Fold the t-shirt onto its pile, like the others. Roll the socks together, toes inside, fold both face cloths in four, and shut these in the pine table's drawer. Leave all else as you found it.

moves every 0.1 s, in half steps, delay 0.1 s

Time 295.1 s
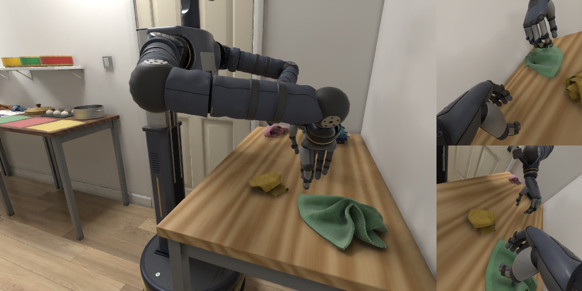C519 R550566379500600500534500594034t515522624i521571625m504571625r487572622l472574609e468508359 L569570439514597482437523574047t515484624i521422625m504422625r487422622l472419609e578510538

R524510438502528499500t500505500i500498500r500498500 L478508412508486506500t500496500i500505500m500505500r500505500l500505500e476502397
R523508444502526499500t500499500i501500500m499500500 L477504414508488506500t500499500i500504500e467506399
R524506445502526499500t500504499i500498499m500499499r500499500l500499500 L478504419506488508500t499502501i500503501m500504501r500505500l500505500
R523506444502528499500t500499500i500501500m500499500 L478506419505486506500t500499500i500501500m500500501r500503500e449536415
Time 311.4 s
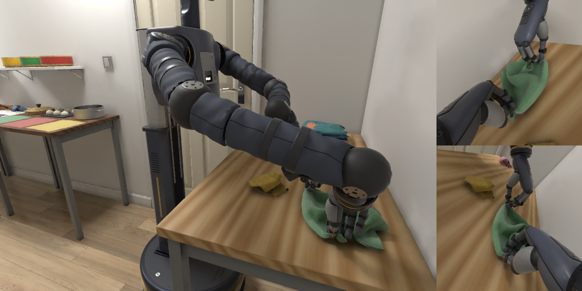C519 R556583353501600503545497589000t518545622i522559626m504556624r487553622l472554609e483517366 L558579397503600498420503560000t515455622i523444625m504444625r488449621l472447609e554525493

R493470501503514497500i497480492 L501478507497504497500
R490464501505518496500l500499500 L503468510496504495500
R488462502506518498500t502525487 L503464513495504494500
R490462503506518495500i501481492 L503466513496506495500
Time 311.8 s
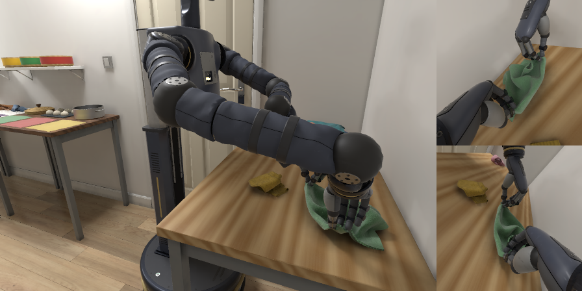C519 R555577353503600505553495585000t517546621i519558625m503556624r487552622l472554609e476515363 L559575399505600496421506562000t515455622i523444625m504444625r488449621l472447609e556524495

R490464503506518495500 L505468512496506495500
R488464502506518495500i501482492m502492497r500499500 L503466510496506495500
R490464501507518496500 L503466513496506495500
R493470501506514498500l500499500 L502474512496504495500e516484513
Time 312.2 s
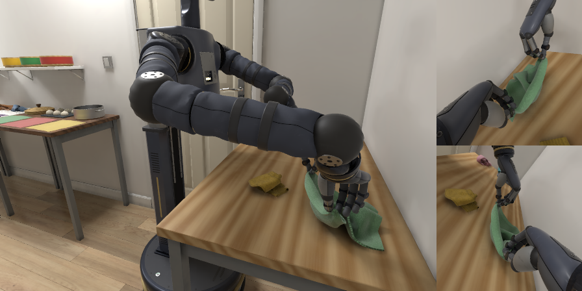C519 R553569354507599508564489576000t519550620i524556625m503557624r487552622l472554609e466512360 L560567401508599492425511565000t515455622i523444625m504444625r488449621l472447609e560522499

R497484503 L502486506
R498498501500502500500i493483493m500491496
hold
hold
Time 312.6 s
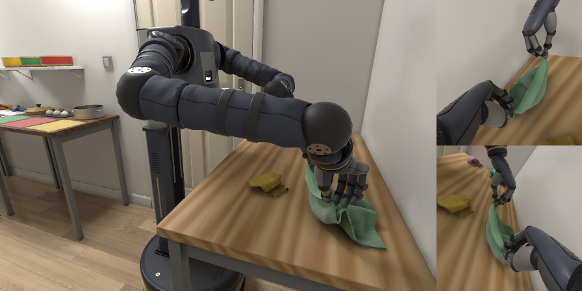C519 R552565354509599510569486572000t520550620i526556625m504557625r487551622l472553609e462511359 L560564403510599490426514566000t515454622i523444625m504444625r488449621l472447609e563520501

Ri498480491
Rr500499500
hold
Ri495482492
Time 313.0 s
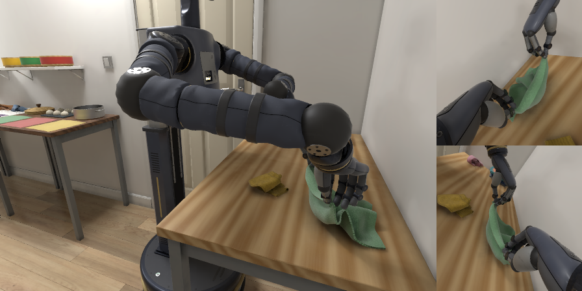C519 R552565354509599510569487572000t519550620i525555626m504556625r487551622l472553609e462511359 L560564403510599491426514566000t515454622i523444625m504444625r488449621l472447609e562520501

hold
R500490503502502499500 L501490504499502498500
R498464513502508496500 L506468513496502495500
R496444519505514493500e459474492 L511446522495502494500
R494436521506516492500e459472492 L509438526495502494500
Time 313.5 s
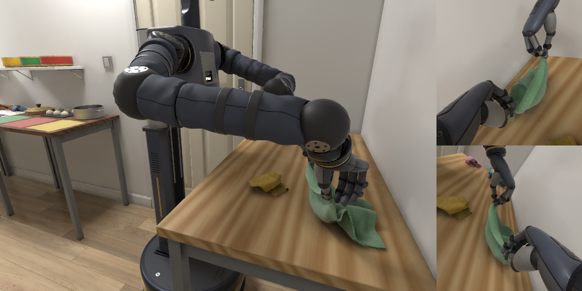C519 R552562355510599511570485570000t519550620i527554625m504556625r487550622l472553609e460510359 L561561403512599489427516566000t515454622i523444625m504444625r488449621l472447609e564519502

R495436522506516492500e459474495 L509440526495502494500
R497438521506514492500e463474497 L511442525495502494500
R497438521506514492500 L512440524494504492500
R497438521506514492500 L512440524494504492500
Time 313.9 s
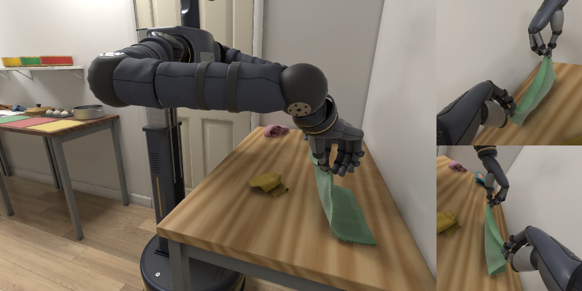C519 R551548360518598513577478560000t519550620i527554625m504557625r487550622l472553609e451503358 L563548409516597485429522567000t515454622i523444625m504444625r488449621l472447609e569514508

R499440524505514493500 L512444529495502494500
R506448535505512493500t500520489 L515450537495502494500
R512456542505508493500 L520456543496502495500e523478546
R516458547505508493500 L523458546495502497500e523478552
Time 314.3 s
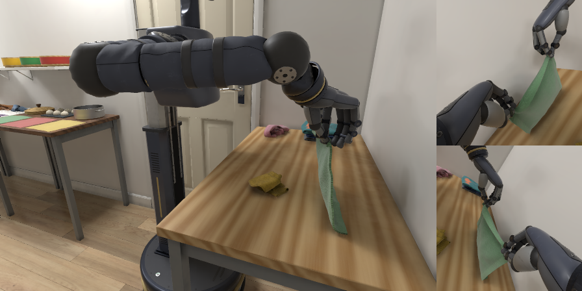C519 R551535365524596515581471551000t519551620i527554625m504557625r487550622l472553609e445499358 L566535415521596480432529567000t515454622i523444625m504444625r488449621l472447609e573509515

R515458545504508492500 L525458545493504495500e518478550
R515456545502508493500 L523458546495504494500
R515458545503508495500 L520456546496502495500
R515458545505508493500 L522458544496502495500
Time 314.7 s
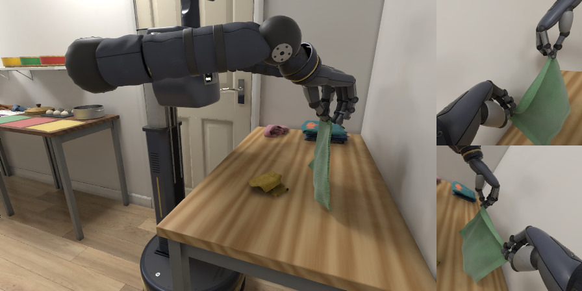C519 R555526375530594516582466545000t519551620i527554625m503557625r487550622l472553609e444498358 L572526425524594475435535567000t515454622i523444625m504444625r488449621l472447609e577505526

R513458544505508493500 L525458545496502495500
R515456545505508493500 L523458546496504495500
R516464547503508495500 L522464547496504495500
R517482548500506497500 L522480547
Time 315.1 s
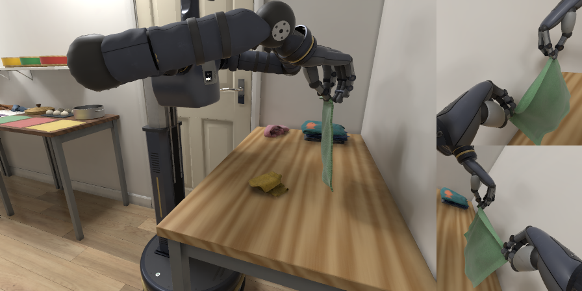C519 R558516385536592517583460539000t519551620i527554625m503557625r487550622l472553609e445497357 L577516435527592472437539567000t515454622i523444625m504444625r488449621l472447609e580501538

R518496550 L523494549500502500500e500494562
R520500549500504500500 L523502549
R521500550 L523502549500502500500
R520500551500504500500e536500499 L523500552500504500500
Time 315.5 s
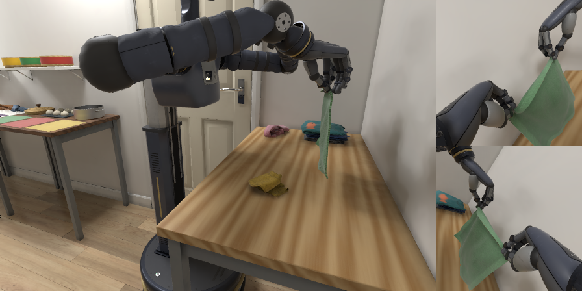C519 R563514396537591516584459536000t518551620i527554625m503557625r487550622l472553609e451498357 L582514445528591470439540568000t515454622i523444625m504444625r488449621l472447609e580500551

R518500550500504500500 L523498552
R518498550499504498500 L523500552500502500500
R518500550500504500500 L523500549500502500500
R518500550502504499500 L523500549500502500500
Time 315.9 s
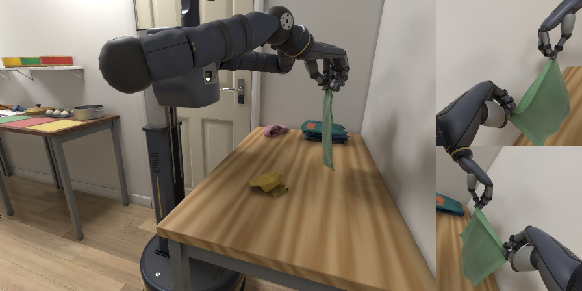C519 R567514407538591514585459533000t518551620i527554625m503557625r487550622l472553609e459498357 L586514457527591470440541569000t515454622i524444625m504444625r488449621l472447609e577501565

R516500541 L519500541
R509500524 L511500522500502500500
Le496492508
hold
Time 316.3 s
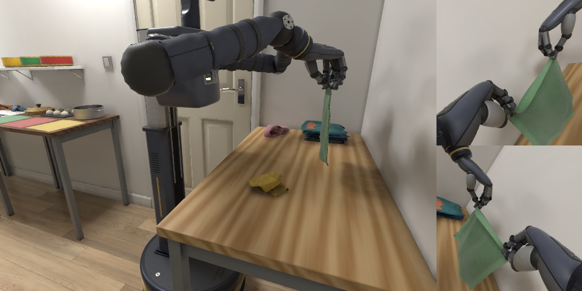C519 R570514416539591514585459532000t518551620i527554625m503557625r487550622l472553609e466500358 L590514465526591469441541570000t515454622i524444625m504444625r488449621l472447609e574501575

L499498498
hold
hold
L500500503
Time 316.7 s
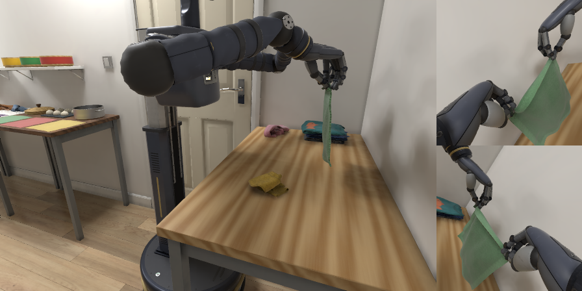C519 R570514416539591514585459532000t518551620i527554625m503557625r487550622l472553609e466499358 L590514465526591469442541570000t515454622i524444625m504444625r488449621l472447609e574500575

L500500503
hold
hold
hold
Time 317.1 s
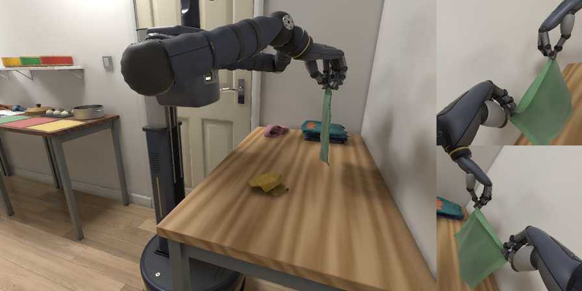C519 R570514416539591514585459532000t518551620i527554625m503557625r487550622l472553609e466499358 L590514465526591469441541570000t515454622i524444625m504444625r488449621l472447609e573500575

hold
hold
hold
hold
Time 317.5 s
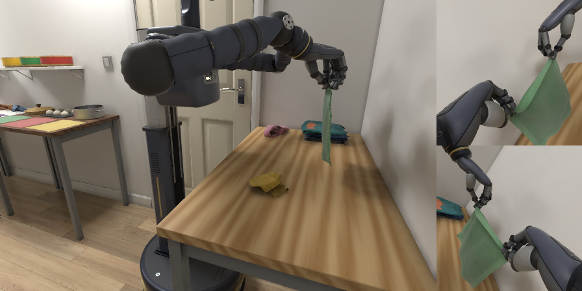C519 R570514416539591514585459532000t518551620i527554625m503557625r487550622l472553609e466499358 L590514465526591469441541570000t515454622i524444625m504444625r488449621l472447609e573500575

hold
hold
hold
hold
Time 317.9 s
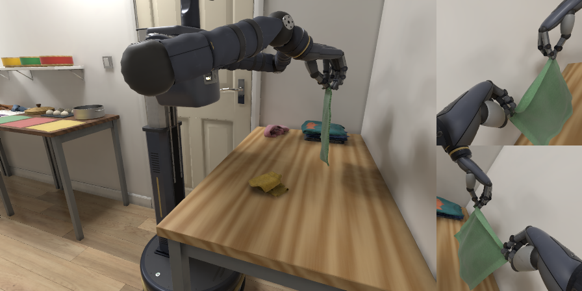C519 R570514416539591514585459532000t518551620i527554625m503557625r487550622l472553609e466499358 L590514465526591469441541570000t515454622i524444625m504444625r488449621l472447609e573500575

hold
hold
hold
hold
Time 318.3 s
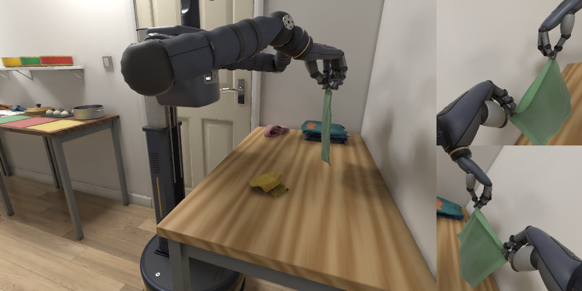C519 R570514416539591514585459532000t518551620i527554625m503557625r487550622l472553609e466499358 L590514465526591469441541570000t515454622i524444625m504444625r488449621l472447609e573500575

hold
hold
hold
hold
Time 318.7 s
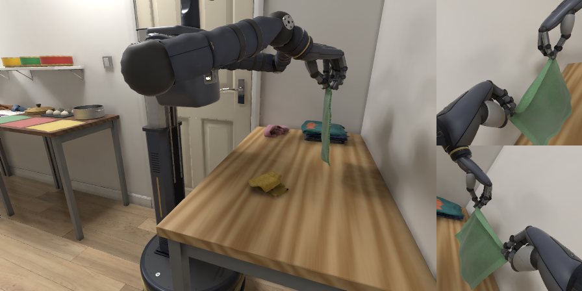C519 R570514416539591514585459532000t518551620i527554625m503557625r487550622l472553609e466499358 L590514465526591469441541570000t515454622i524444625m504444625r488449621l472447609e573500575

hold
R488516505498502507500 L490516503504498505500
R479532510496504511500 L479532510506498508500
R476538512495504512500 L475540511509498508500
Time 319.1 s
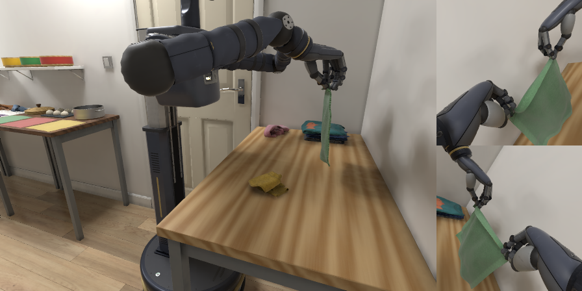C519 R569515416537592513586461532000t518551620i527554625m503557625r487550622l472553609e466500358 L590515465525592470440539570000t515454622i524444625m504444625r488449621l472447609e573501575

R476538512495502512500 L475540511509496508500
R476540512496502514500 L476538509509496508500
R475540511496502514500 L476538509511496509500
R476538512496502511500 L475540511511496509500
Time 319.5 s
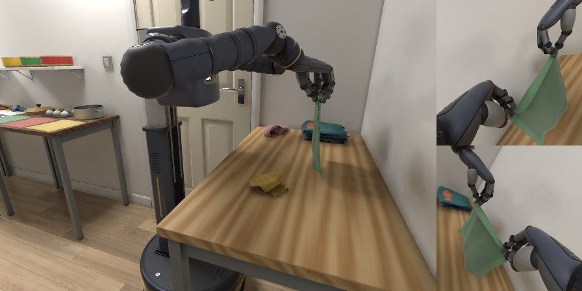C519 R564524418528595509590470531000t518551620i527554625m503557625r487550622l472553609e466501358 L584524468520595477437531571000t515454622i524444625m504444625r488449621l472447609e573503575

R479536510496502511500 L476538509509496508500
R493534504496502508500 L493534504507498505500
R510530497 L510532497
R519530492500500503500 L519530492501500502500e500506500
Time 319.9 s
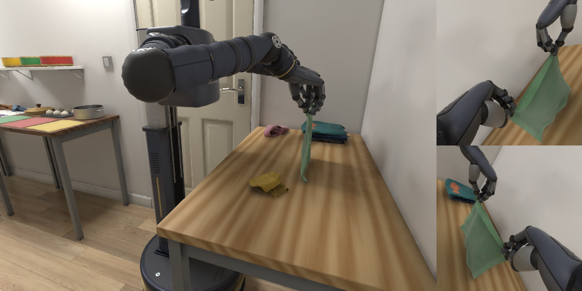C519 R560532420521598506593478530000t518551620i527554625m503557625r487550622l472553609e467503358 L580532470516597484433523571000t515454622i524444625m504444625r488449621l472447609e573506573

R519530492 L520528493
R516528491 L519528495501500502500
R518528490 L519528492
R524528491498500501500e515502503 L524528491
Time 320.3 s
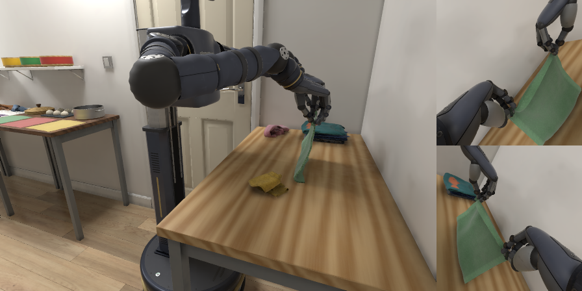C519 R564539419520598506593479530000t518551620i527554625m503557625r487550622l472553609e469506359 L584539468514598485433521571000t515454622i524444625m504444625r488449621l472447609e573508573

R529528488e519504504 L528530490501500502500
R531528487 L532530489
R530530485500502503500 L531528487501500502500
R528528487 L529528488
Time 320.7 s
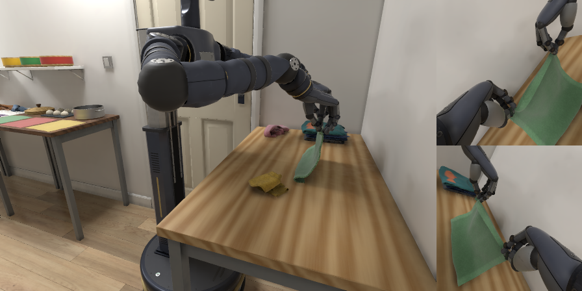C519 R570545416519598506593480531000t518551620i527554625m503557625r487550622l472553609e472507360 L590545466513598485433520571000t515454622i524444625m504444625r488449621l472447609e573511571

R529526488 L531528490
R531528487498500501500 L532528489501500502500
R531528487 L532528489
R531530487 L531530487503500500500
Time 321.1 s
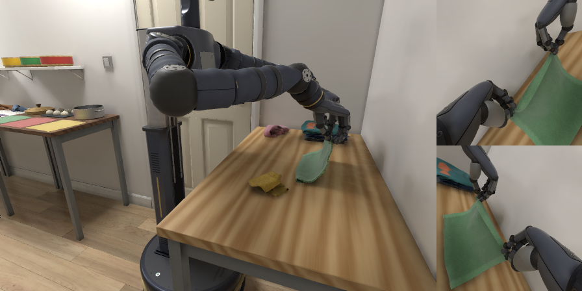C519 R576552413517598505594482530000t518551620i527554625m503557625r487550622l472553609e477510362 L596552463512598486433518572000t515454622i524444625m504444625r488449621l472447609e573513568

R530530485498500501500 L531528487
R528528487500500503500 L531528490
R529526488 L531528490501500502500
R529528488498500501500 L529528488
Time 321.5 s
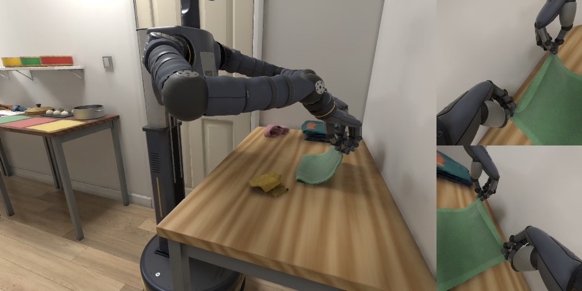C519 R583558411515599505594484531000t518551620i527554625m503557625r487550622l472553609e482513364 L603558460512599488433517572000t515454622i524444625m504444625r488449621l472447609e574516565

R531528487498500501500 L531528487501500502500e504502481
R530528485 L531530487
R528528487498500501500 L531528490501500502500
R528530487 L529528488
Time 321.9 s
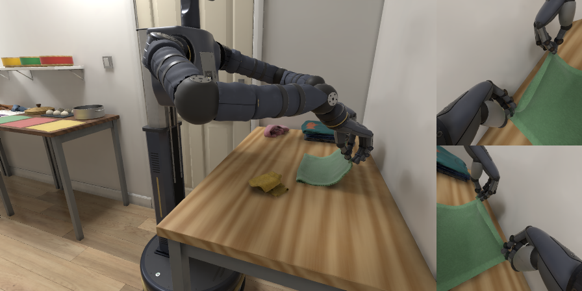C519 R590565408514599505594485531000t518551620i527554625m503557625r487550622l472553609e487515367 L610565457510599489432515572000t515454622i524444625m504444625r488449621l472447609e574517560

R528528490498502501500 L528526490503500500500
R518516493 L518516493
R505504496
R497498500500500500500
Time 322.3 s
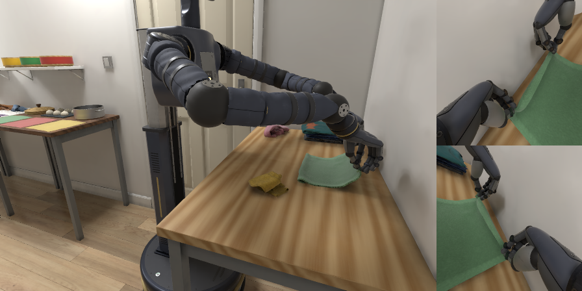C519 R595570406513599504594487530000t518551620i527554625m503557625r487550622l472553609e492517370 L615570455509599490432514572000t515454622i524444625m504444625r488449621l472447609e575518556

hold
L500500503
hold
hold
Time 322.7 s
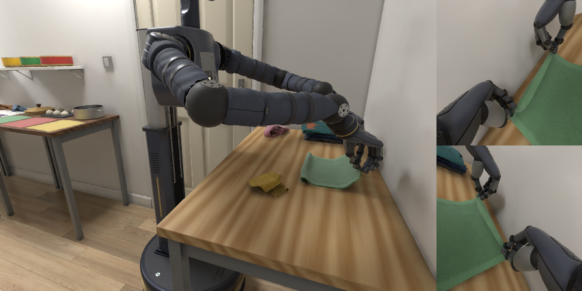C519 R595570406513599504594487530000t518551620i527554625m503557625r487550622l472553609e492517370 L615570455510599490432514572000t515454622i524444625m504444625r488449621l472447609e575518556

R510500497 L510502499
R519502495 L519504497
R523504496e521494509 L523504496
R523504496 L523504496
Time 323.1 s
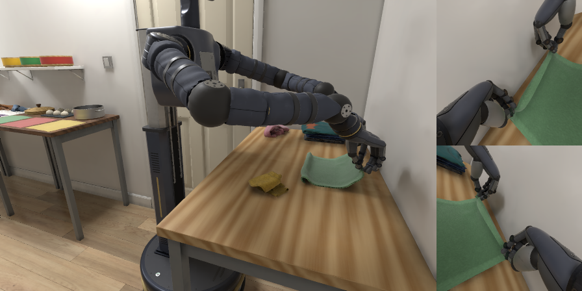C519 R597570405513599504594487530000t518551620i527554625m503557625r487550622l472553609e493518371 L617570455510599490432514572000t515454622i524444625m504444625r488449621l472447609e575518555

R523502496 L521502498
R522502495 L521502498
R522502495 L521502498
R522502495 L523504496
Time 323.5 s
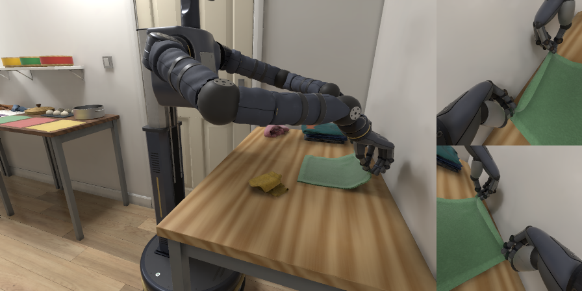C519 R602571405513599504594487530000t518551620i527554625m503557625r487550622l472553609e498517373 L622571454509599490432514572000t515454622i524444625m504444625r488449621l472447609e575518553

R523502496 L523504496
R520502496 L520502499
R512502498 L513500500
R503500497502500499500
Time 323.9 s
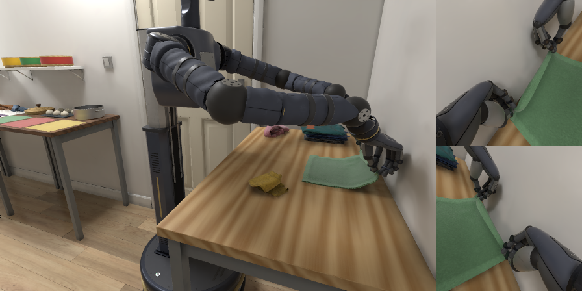C519 R607572404513599504594487531000t518551620i527554625m503557625r487550622l473552609e502518376 L627572453509599490432514572000t515454622i524444625m504444625r488449621l472447609e576518550

Rl499501500
hold
R499498498 L498500501
R490494503498500501500 L490496506
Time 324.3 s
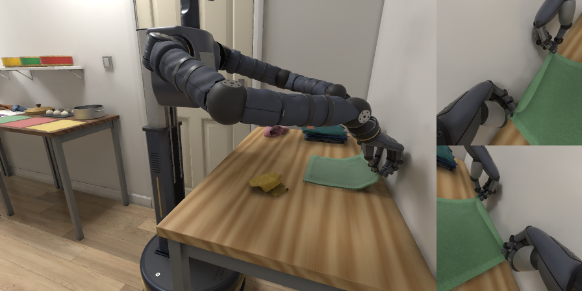C519 R607572404514599505594486530000t518551620i527554625m503557625r487550622l474551609e502518376 L627572453510599490432514572000t515454622i524444625m504444625r488449621l472447609e576518550

R479488510498502504500 L482490513501502502500e503488519
R472486513 L478486514503504503500
R472484516498502504500 L476484515
R470486515498502504500 L478486514503502503500
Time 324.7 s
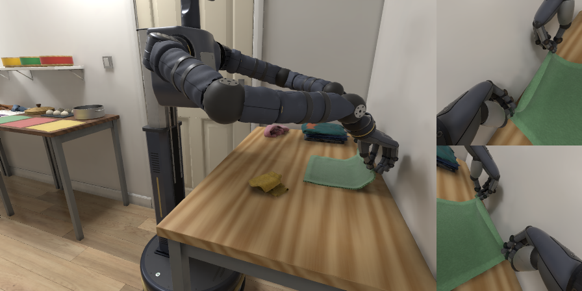C519 R604570406512599504595487530000t518551620i527554625m503557625r487550622l473552609e499517374 L624570455508599491433513573000t515454622i524444625m504444625r488449621l472447609e576516553

R472486516500502503500 L478488514503502503500
R469492516500502506500 L475490513503502503500
R466496516498502507500 L472494516505502503500
R465498517498500507500 L470498517505500503500
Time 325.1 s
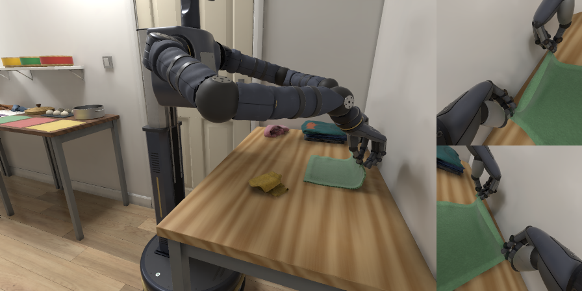C519 R597567409509600503595491528000t518551620i527553625m503558625r487550622l473552609e496515371 L619568458506599492434510574000t515454622i524444625m504444625r488449621l472447609e576515557

R463498518500500506500e485490489 L472498516505500503500
R464498520500500506500 L472498516505500506500
R466498518497500505500 L472498516505500506500
R467506517498500507500 L472504516507500505500
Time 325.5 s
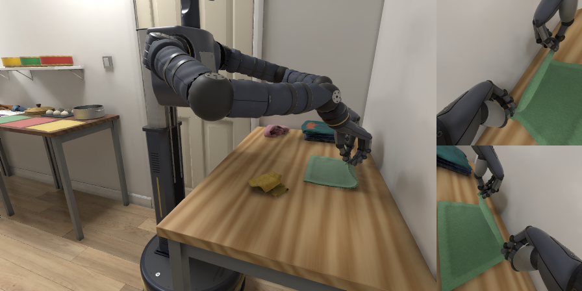C519 R590567413505600501596495528000t518551620i527553625m503558625r487550622l473552609e493514369 L612567462503600496434505575000t515454622i524444625m504444625r488449621l472447609e575514560

R469510516499500508500 L472510516507500505500
R468514514498500510500 L473514515507500505500
R468514514496500508500 L472514513505502506500
R469514516498500507500 L472514513505502506500
